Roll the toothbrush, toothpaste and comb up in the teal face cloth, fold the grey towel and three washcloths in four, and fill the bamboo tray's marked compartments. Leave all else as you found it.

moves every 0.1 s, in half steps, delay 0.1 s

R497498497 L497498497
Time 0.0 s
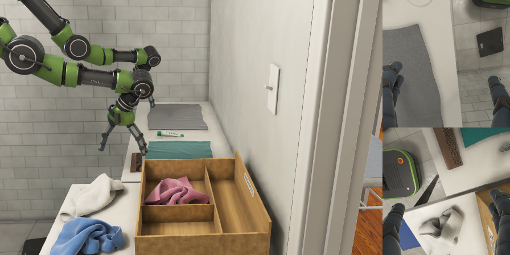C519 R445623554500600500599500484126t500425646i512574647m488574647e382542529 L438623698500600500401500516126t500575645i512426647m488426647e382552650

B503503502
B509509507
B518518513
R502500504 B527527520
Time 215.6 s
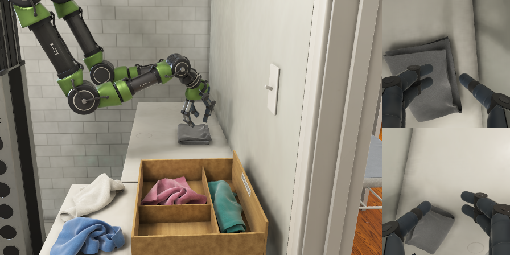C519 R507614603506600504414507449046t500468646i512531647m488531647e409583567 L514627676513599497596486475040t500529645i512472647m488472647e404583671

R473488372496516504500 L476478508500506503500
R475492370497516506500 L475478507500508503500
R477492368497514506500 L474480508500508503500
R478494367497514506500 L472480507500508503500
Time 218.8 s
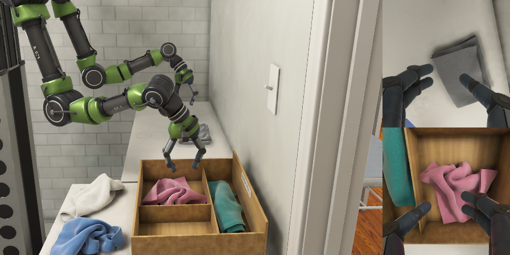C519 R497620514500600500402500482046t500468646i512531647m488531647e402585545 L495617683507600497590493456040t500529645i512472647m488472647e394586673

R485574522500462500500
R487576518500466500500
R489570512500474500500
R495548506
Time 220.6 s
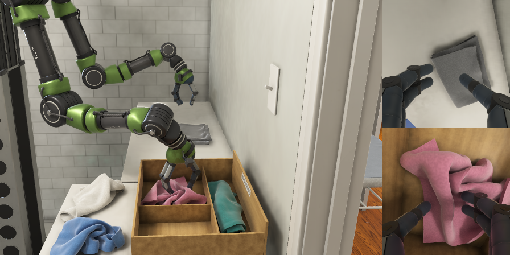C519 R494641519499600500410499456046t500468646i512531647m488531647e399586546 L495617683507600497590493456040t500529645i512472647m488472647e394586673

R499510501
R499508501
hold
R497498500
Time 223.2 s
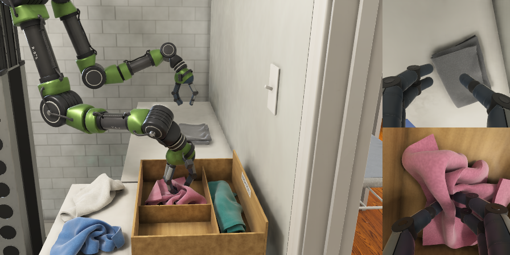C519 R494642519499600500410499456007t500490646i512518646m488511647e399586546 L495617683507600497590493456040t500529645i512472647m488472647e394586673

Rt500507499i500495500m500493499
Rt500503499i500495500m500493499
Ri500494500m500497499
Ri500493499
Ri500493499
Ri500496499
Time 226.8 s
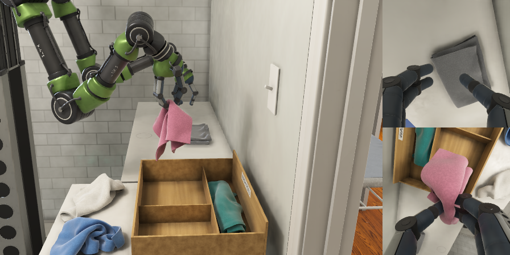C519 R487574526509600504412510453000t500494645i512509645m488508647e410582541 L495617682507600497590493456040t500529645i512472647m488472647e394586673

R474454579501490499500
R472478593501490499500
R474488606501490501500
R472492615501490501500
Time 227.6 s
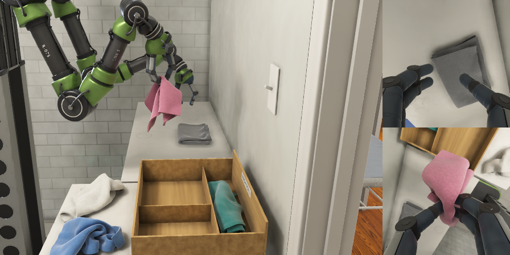C519 R478566559509599505418510444000t500494645i512509645m488508647e411583551 L495617683507600497590493456040t500529645i512472647m488472647e394586673

R469520585
R468530577501496501500
R468536571
R468542565501498501500
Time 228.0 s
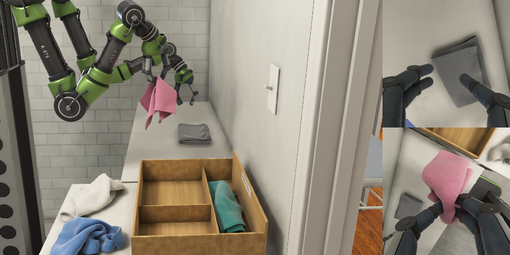C519 R473570574508600506419510442000t500494645i512509645m488508647e405585557 L495617683507600497590493456040t500529645i512472647m488472647e394586673

R470542559
R473540554499498501500
R477536544
R484526529
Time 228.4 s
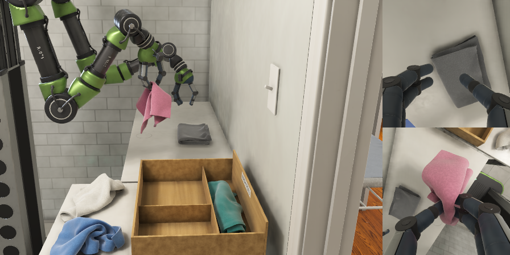C519 R468577584507600505420509441000t500494645i512509645m488508647e395588560 L495617683507600497590493456040t500529645i512472647m488472647e394586673

hold
R496502504
hold
hold
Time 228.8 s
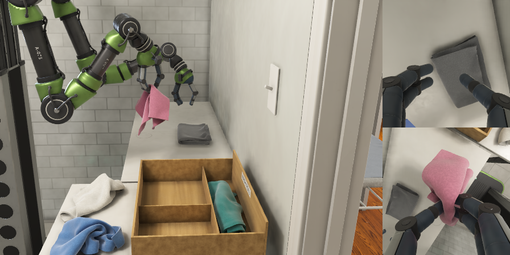C519 R467579587507600505420509441000t500494645i512509645m488508647e392589560 L495617683507600497590493456040t500529645i512472647m488472647e394586673

hold
hold
hold
hold
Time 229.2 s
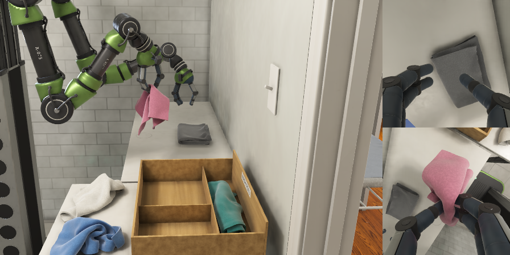C519 R467579587507600505420509441000t500494645i512509645m488508647e392589560 L495617683507600497590493456040t500529645i512472647m488472647e394586673

hold
hold
hold
hold
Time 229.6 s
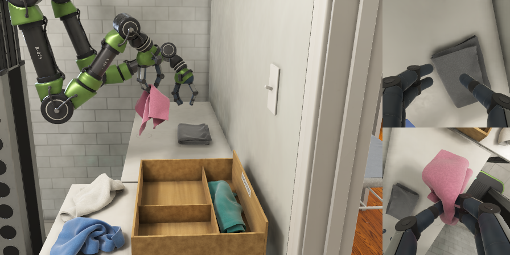C519 R467579587507600505420509441000t500494645i512509645m488508647e392589560 L495617683507600497590493456040t500529645i512472647m488472647e394586673

hold
hold
hold
hold
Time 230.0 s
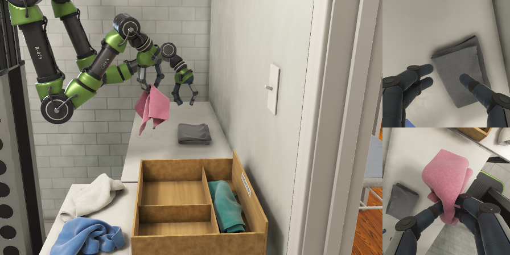C519 R467579587507600505420509441000t500494645i512509645m488508647e392589560 L495617683507600497590493456040t500529645i512472647m488472647e394586673

hold
hold
hold
hold
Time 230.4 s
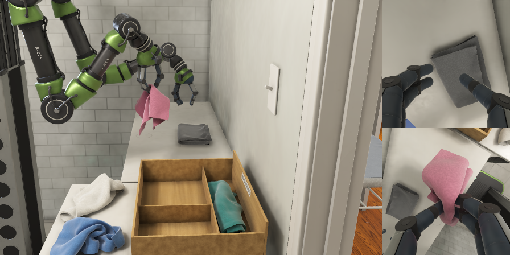C519 R467579587507600505420509441000t500494645i512509645m488508647e392589560 L495617683507600497590493456040t500529645i512472647m488472647e394586673

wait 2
R490518499
R483536498
R476556497
R479564497
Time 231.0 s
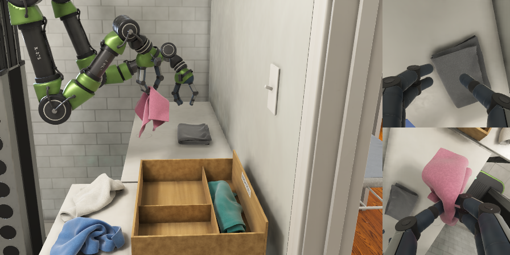C519 R466582587507600505420509441000t500494645i512509645m488508647e388589559 L495617683507600497590493456040t500529645i512472647m488472647e394586673

R483574498
R493580499
R506588500501506499500
R518592501501512499500
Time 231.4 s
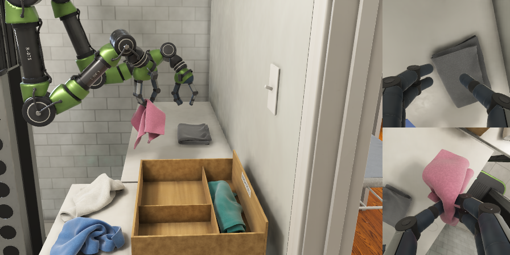C519 R463594586507600505420509441000t500494645i512509645m488508647e377590557 L495617683507600497590493456040t500529645i512472647m488472647e394586673

R531594501501514499500
R543590504500514500500
R557586506499512499500
R567582507500510497500
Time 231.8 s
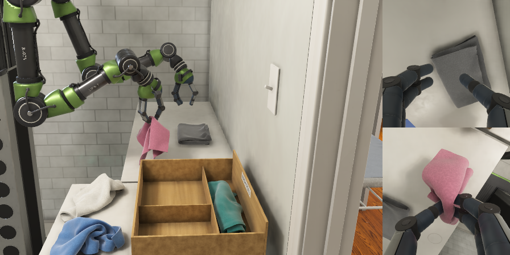C519 R468610587507600505416509447000t500494645i512509645m488508647e372590556 L495617683507600497590493456040t500529645i512472647m488472647e394586673

R573578506500508497500
R574574508501506499500
R578566509501506499500
R578560509500506497500
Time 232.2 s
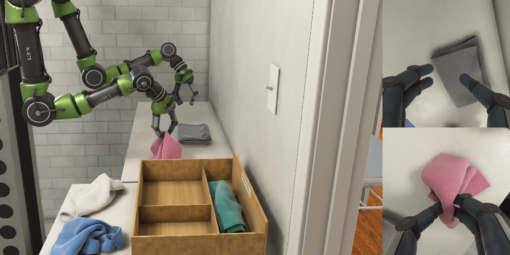C519 R480624588507600505413509451000t500494645i512509645m488508647e379590557 L495617683507600497590493456040t500529645i512472647m488472647e394586673

R578552509
R577546508500504497500
R574536505501504499500
R570530504
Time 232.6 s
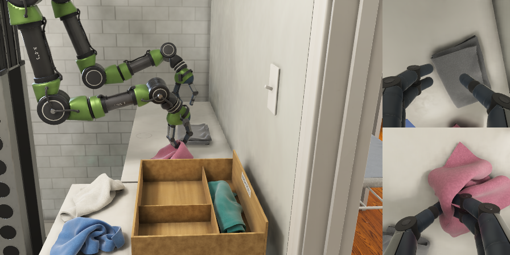C519 R494634590508600504412509454000t500494645i512509645m488509647e390589560 L495617683507600497590493456040t500529645i512472647m488472647e394586673

R561522504
R554518503499502499500
R534510501
hold
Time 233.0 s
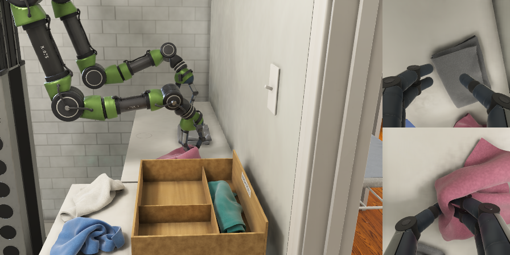C519 R506640591508600504411509455000t500494645i512509645m488509647e402586562 L495617683507600497590493456040t500529645i512472647m488472647e394586673

R503500500
hold
hold
hold
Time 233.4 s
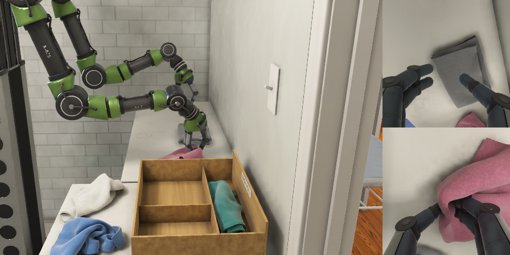C519 R508640591508600504411509455000t500494645i512509645m488509647e403586562 L495617683507600497590493456040t500529645i512472647m488472647e394586673

hold
Rt500526483i500482491m500477488
R499496499t500508493i500496497m500493495
Rt500485500i500513501m500512499
R500496500501502501500t500477501i500518502m500519500
R499496501t500476502i500520502m500521501
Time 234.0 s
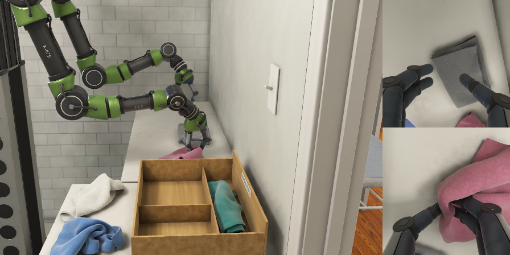C519 R508640591508600504411509455002t500491644i512512645m488510646e403586562 L495617683507600497590493456040t500529645i512472647m488472647e394586673

Rt500487501i500511501m500513501
Rt500496500i500504500m500504500
hold
R499498499t500501500i500499500
hold
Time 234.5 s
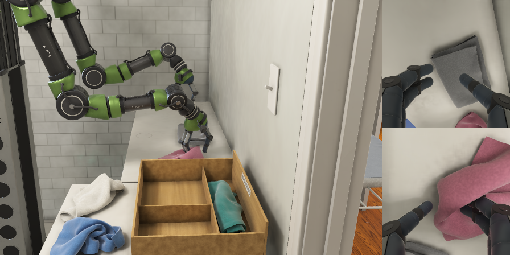C519 R508639591507600504411509456040t500471646i512528647m488529647e403586562 L495617683507600497590493456040t500529645i512472647m488472647e394586673

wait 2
R499476501499496499500t500496500i500504500m500503500
R497454503499490499500t500489500i500511500m500510500
R499442507500484497500m500510500
R499444510501478499500
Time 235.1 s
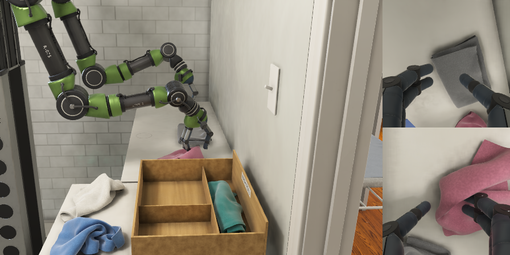C519 R508635592508600504412509453052t500464646i512534647m488534647e403586563 L495617683507600497590493456040t500529645i512472647m488472647e394586673

R498456517500474500500
R497468527500470500500
R495478541500466500500
R493484556501462499500
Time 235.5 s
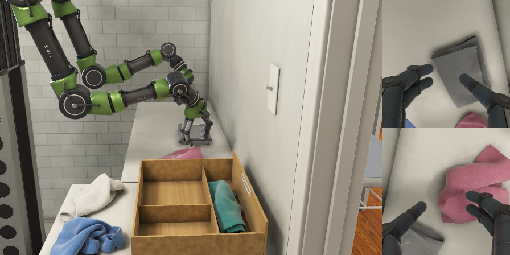C519 R508628595508600505420509440061t500460646i512538647m488538647e405585563 L495617683507600497590493456040t500529645i512472647m488472647e394586673

R490486567501458499500
R492488574501456499500
R491492575503456500500
R491496575503456500500
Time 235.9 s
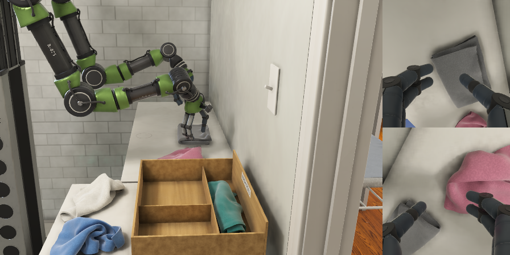C519 R507626606507599507438510422061t500460646i512538647m488539647e408584565 L495617683507600497590493456040t500529645i512472647m488472647e394586673

R491500575503456500500
R491504575503456500500
R492510574503456500500
R492516571504458498500
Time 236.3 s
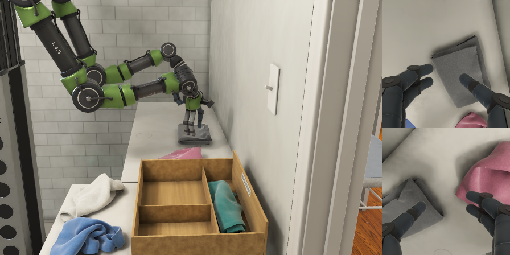C519 R505626620505599510460511409061t500460646i512538647m488539647e413581569 L495617683507600497590493456040t500529645i512472647m488472647e394586673

R492520566504460498500
R493522561503464500500
R493524553503466500500
R494528546501468501500
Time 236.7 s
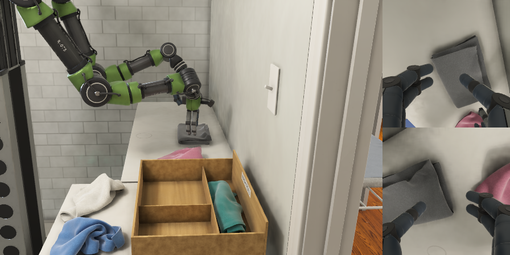C519 R504630631502599512482512402061t500460646i512538647m488539647e419578574 L495617683507600497590493456040t500529645i512472647m488472647e394586673

R495534536500472500500
R497536527500476500500
R497528516
hold
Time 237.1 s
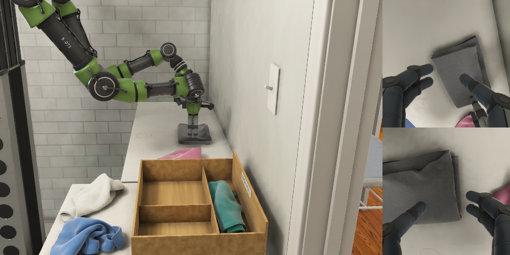C519 R504636638500599512498512401061t500460646i512538647m488539647e424574578 L495617683507600497590493456040t500529645i512472647m488472647e394586673

R497504500501498499500
hold
hold
hold
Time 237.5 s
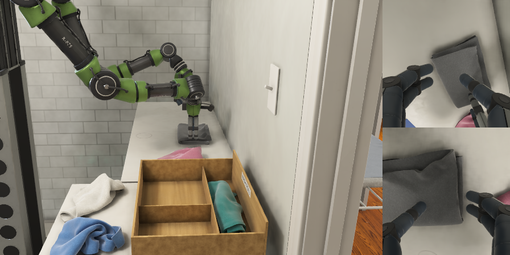C519 R504637638500599513500513401061t500460646i512538647m488539647e425573578 L495617683507600497590493456040t500529645i512472647m488472647e394586673

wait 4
R498516493499498501500
R499530489497496500500
R501528490497496500500
R500514494
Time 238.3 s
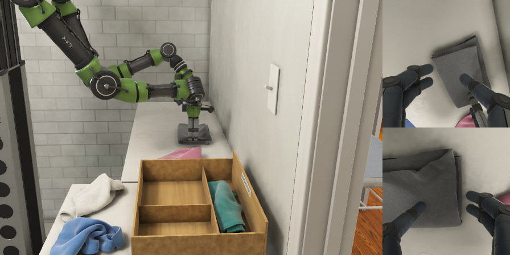C519 R504640637500599512501512401061t500460646i512538647m488539647e426573578 L495617683507600497590493456040t500529645i512472647m488472647e394586673

hold
hold
hold
R499500499
R499502499
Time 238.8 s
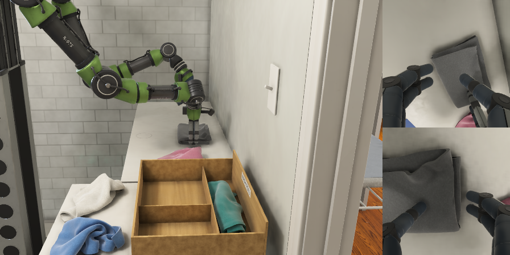C519 R504642637500599511502511401061t500460646i512538647m488539647e426572579 L495617683507600497590493456040t500529645i512472647m488472647e394586673

R499504499
R499504499
R499504499
R497504500
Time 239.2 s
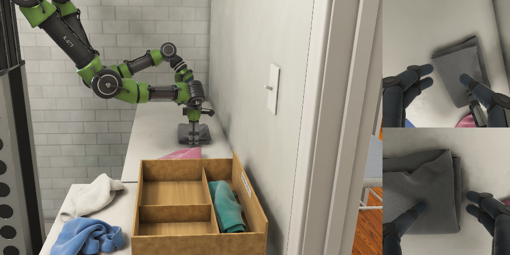C519 R504643637500599511502511401061t500460646i512538647m488539647e427572579 L495617683507600497590493456040t500529645i512472647m488472647e394586673

R497504500
R499504499
R497504497
R497504497
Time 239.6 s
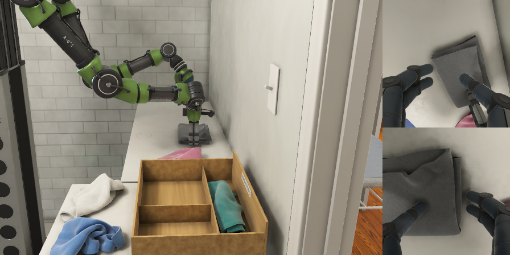C519 R504644637500599511502511401061t500460646i512538647m488539647e427572579 L495617683507600497590493456040t500529645i512472647m488472647e394586673

R497504497
R499504499
R499506499
hold
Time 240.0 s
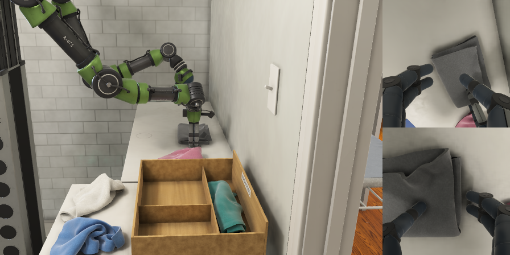C519 R504645637500599511502512401061t500460646i512538647m488539647e427571579 L495617683507600497590493456040t500529645i512472647m488472647e394586673

R499506499
R499498499
hold
hold
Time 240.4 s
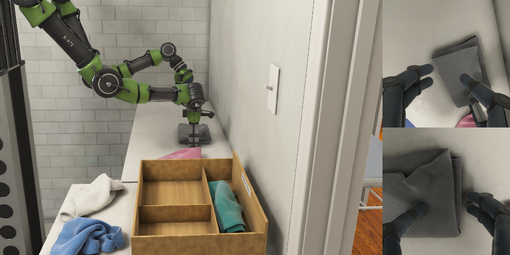C519 R504645637500599512502512401061t500460646i512539647m488539647e427571579 L495617683507600497590493456040t500529645i512472647m488472647e394586673

hold
Rt500499500
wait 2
R497502497503500500500
R497502497504500501500
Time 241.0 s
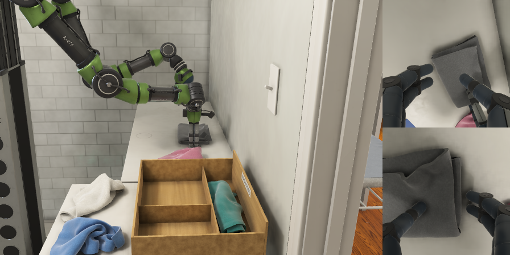C519 R504645637500599512502512401062t500460646i512539647m488539647e427571579 L495617683507600497590493456040t500529645i512472647m488472647e394586673

hold
hold
hold
R497502500i500501500
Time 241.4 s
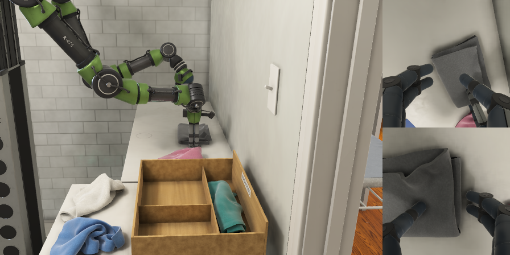C519 R504645637499599513502513401062t500460645i512539647m488539647e427572579 L495617683507600497590493456040t500529645i512472647m488472647e394586673

hold
R497504500m500501500
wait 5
Rt500505500i500495500m500495500
R496502502
R496502504t500505500
R497502506t500505500i500495500m500495500
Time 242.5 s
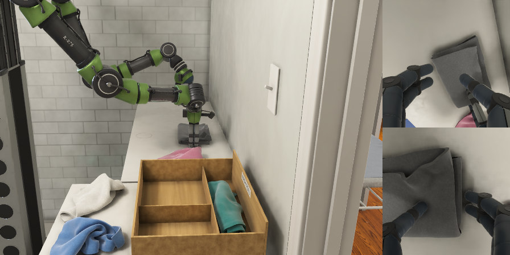C519 R504645637499599513502513401057t500462646i512536646m488536647e428571579 L495617683507600497590493456040t500529645i512472647m488472647e394586673

R497502506t500505500i500495500m500495500
R497502506t500505500i500495500m500495500
R497502506t500505500i500495500m500495500
R496502507t500505500i500495500m500495500
